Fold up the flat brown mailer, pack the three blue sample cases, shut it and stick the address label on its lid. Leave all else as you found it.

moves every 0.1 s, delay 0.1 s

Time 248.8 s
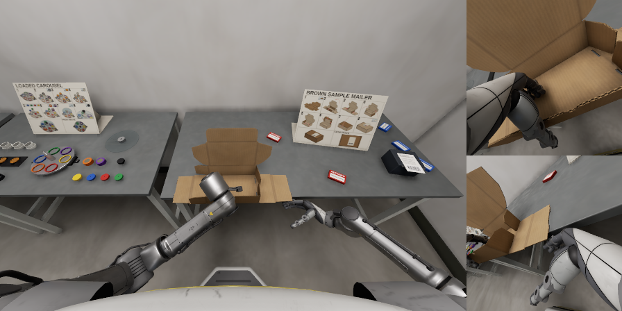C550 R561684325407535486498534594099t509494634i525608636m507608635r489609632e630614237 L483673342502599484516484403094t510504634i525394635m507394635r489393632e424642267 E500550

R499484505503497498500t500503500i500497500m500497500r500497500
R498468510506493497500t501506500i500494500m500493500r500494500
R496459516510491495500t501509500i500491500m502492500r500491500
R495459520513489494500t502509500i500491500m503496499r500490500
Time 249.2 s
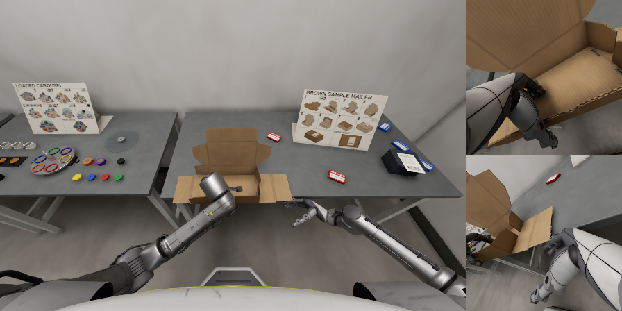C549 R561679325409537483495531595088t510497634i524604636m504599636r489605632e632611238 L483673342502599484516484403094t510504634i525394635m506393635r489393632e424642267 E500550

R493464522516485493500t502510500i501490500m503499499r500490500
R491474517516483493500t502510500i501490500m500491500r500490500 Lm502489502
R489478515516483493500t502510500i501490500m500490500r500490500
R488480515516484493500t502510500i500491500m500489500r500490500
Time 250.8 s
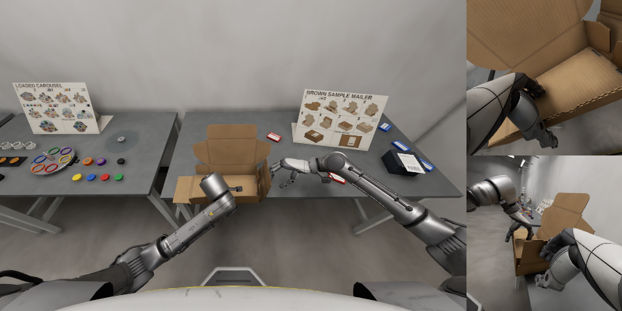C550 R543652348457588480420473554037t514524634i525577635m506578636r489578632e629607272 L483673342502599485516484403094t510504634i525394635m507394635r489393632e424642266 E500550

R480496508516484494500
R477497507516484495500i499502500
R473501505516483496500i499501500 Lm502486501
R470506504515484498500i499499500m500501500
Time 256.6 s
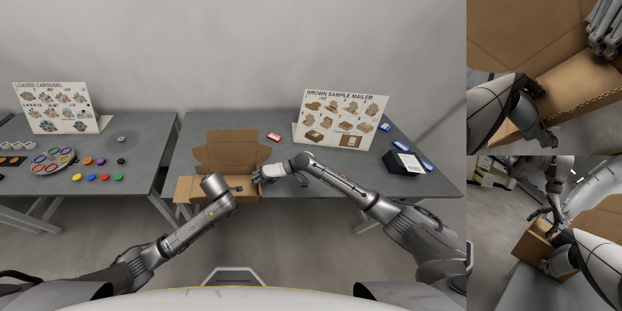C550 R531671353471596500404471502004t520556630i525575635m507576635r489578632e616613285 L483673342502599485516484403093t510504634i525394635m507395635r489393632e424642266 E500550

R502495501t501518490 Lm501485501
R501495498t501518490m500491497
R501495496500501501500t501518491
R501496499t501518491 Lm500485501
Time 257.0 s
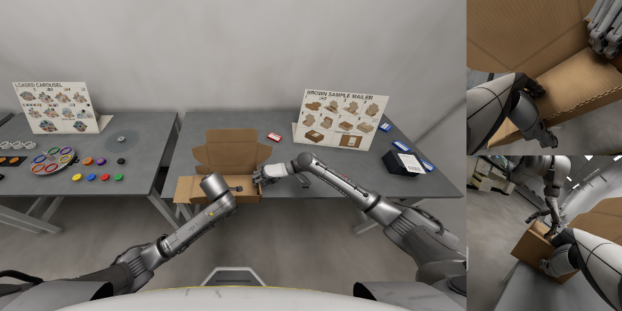C550 R531670353467594500406467501004t520556630i524575635m506576635r489578632e616614284 L483673342503599485516484403093t510504634i525394635m507395635r489393632e425642266 E500550

R501496502t501518490
R501496504t501518490e502497502
Rt501518490
Rt500518491
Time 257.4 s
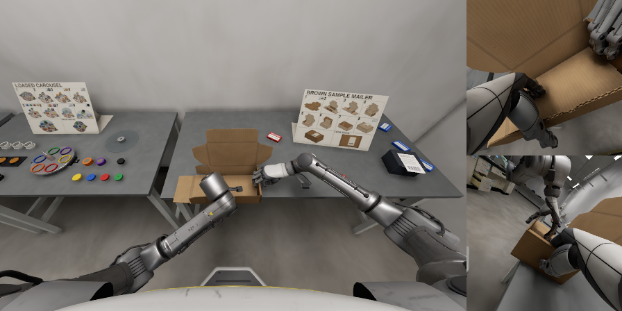C550 R531670353467594500406467501004t520556631i524575635m506576635r489577632e617613285 L483673342503599485516484402094t510504634i525394635m507395635r489393632e424642266 E500550

Rt500518491 Lm499485501
R500495502500501501500t500513493i499487496m500493497r500494498
R497496501500501495500t500505498i500496499m500498499r500498499
R493498501500501489500t500500499i500501500m500501500r500501500
R489498500500501486500t500500499 Lm499485501
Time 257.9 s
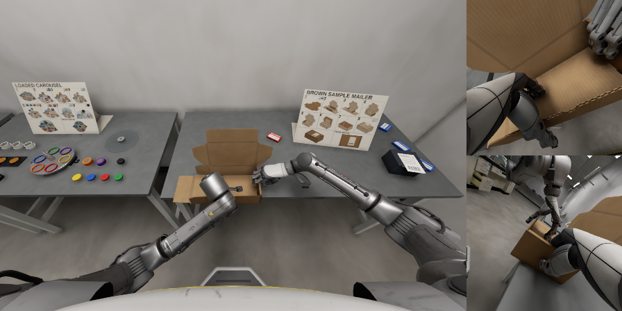C550 R531670353470595500405470502005t519555631i525575635m507576635r489577632e617612286 L483673342503599484516484403094t510504634i525394635m507395635r489393632e424642266 E500550

R487500500500501485500t500501499i500502500m500502500r500502500
R486502500500501484500i500502500r500502500
R486500500500500485500t501502498i500503500m500503500r500503500 Lm500486501
R488484500500500490500t499495499i500507500m500506500r500506500
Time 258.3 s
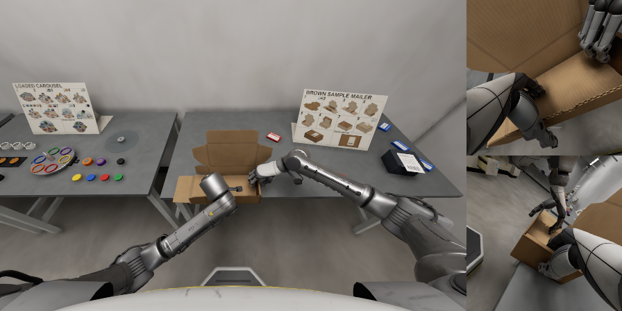C550 R528670354491600500400491503014t518547633i525577635m507578635r489579632e614610292 L483673342502599484516484403094t510504634i525394635m506394635r489393632e424642267 E500550

R492466500t498485499i500510500m500509500r500508500
R503456500t496477499i500511501m500511501r500509500 Lm500486501
R513462499t496473498i500509500m500509500r500508500 Li500499500
R519482500t498486500i500504500m500505500r500504500
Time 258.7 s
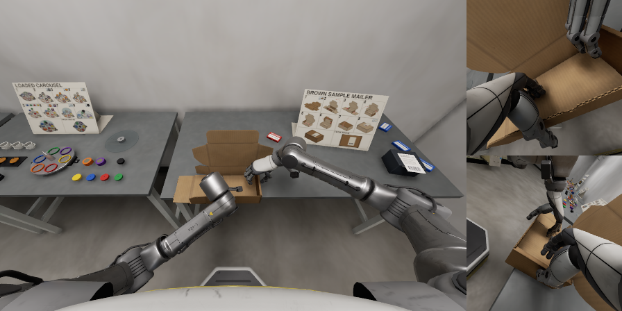C550 R527659353500600501400500503042t515530633i525588635m507588635r489588632e616605296 L483673342503599484515484402093t510504634i525394636m507395635r489393632e424642266 E500550

R519502500t499497501m500501500r500500499
R513515500t500503502i500499500m500498500r500498500
R504517500i500498500m500497500r500498500
R499512500i500497500m500497500r500497500
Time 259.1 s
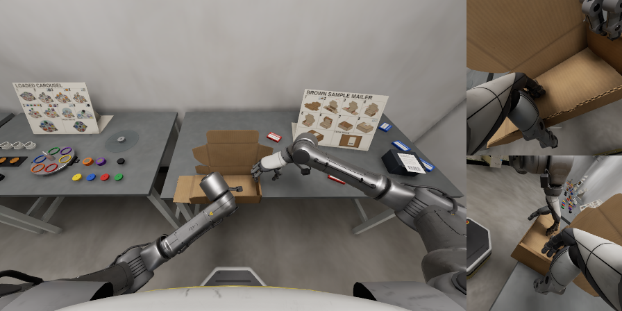C550 R534657353500600500400500503059t513516634i525592635m507592635r489591631e620602294 L483673342503599484516484403094t510504634i525394636m507394634r489393632e424642266 E500550

R499504500
R500490501i500497500m500496500r500497500 Li500499499m500487502
R502478502498502500500i500497500r500496500
R508478504494510502500i500496500m500496500r500497500 Lm499487502
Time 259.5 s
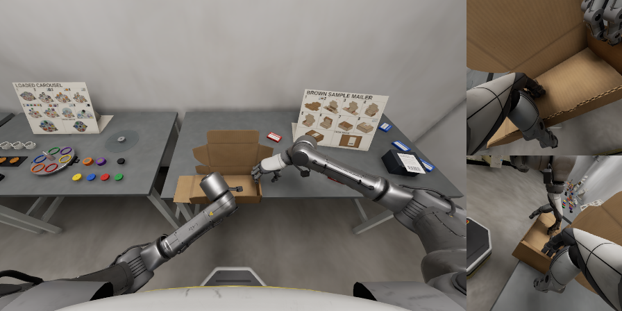C550 R534658353499600500400499503057t513517634i525590635m507591636r489589631e620602294 L483673342503599484515484402094t510504634i525394635m507394635r489393632e424642266 E500550

R513487506488518505500i500499500m500499500
R517493508485523506500i500499500r500499500 Li500501501
R518494508485524507500i500499500m500499500r500499500
R518494508485524507500i500498500m500498500r500498500
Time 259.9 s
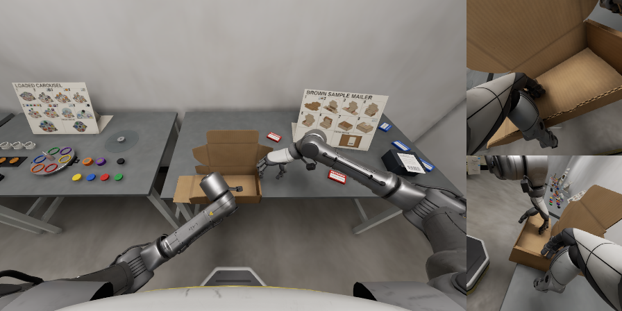C550 R539651354492599487403496524054t513517634i525587635m507587635r489586631e624599292 L483673342502599484516484402094t510504634i525393635m506395635r489393632e424642266 E500550

R518495507485524507500i500498500m500497500r500499500
R517495509486524507500i500498500
R516496510486524508500
R514497512487523509500
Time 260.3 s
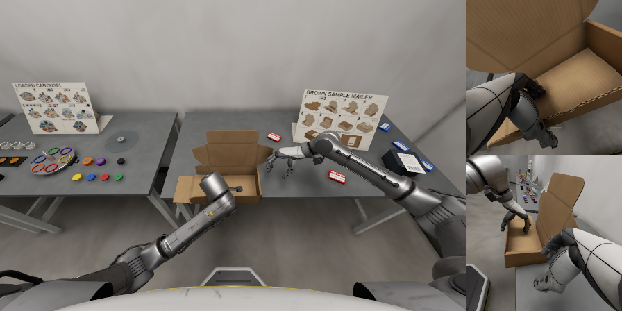C550 R546649357475593472418495557051t513518634i525585635m507585635r489585631e628599286 L483673342503599484515484402094t510504634i525394636m506395635r489393632e424642266 E500550

R512498514488523511500
R508498517490524513500
R505500519491524514500
R502501521493523515500
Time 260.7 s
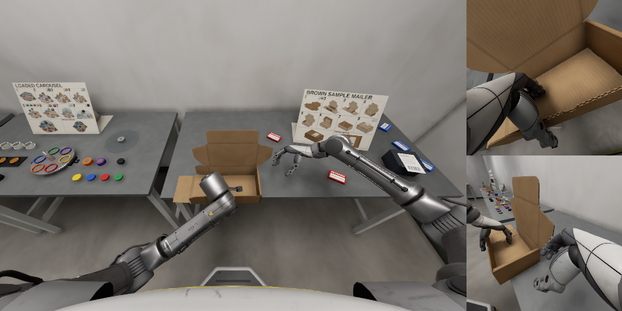C550 R551647362451582469442496581051t513518634i525584635m507584635r489585631e629601280 L483673342503599484515484402094t510504634i525394636m506395635r489393632e424642266 E500550

R500502523494523516500
R500503523494523516500
R499503525494523516500
R495503532495522515500
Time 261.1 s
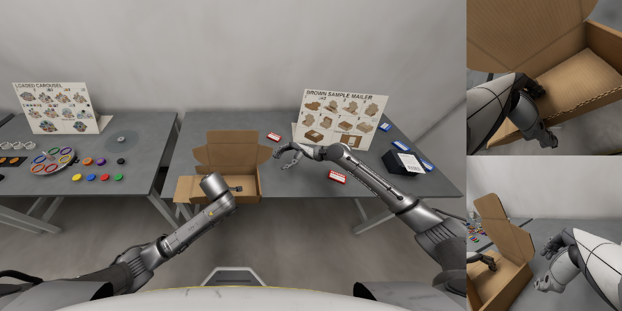C550 R551647373424563484476496597051t513518634i525584635m507584635r489585631e625610275 L483673342503599484515484402094t510504634i525394636m506395635r489393632e424642266 E500550

R488506538495520513500
R472507535497513508500
R459507524
R465504500
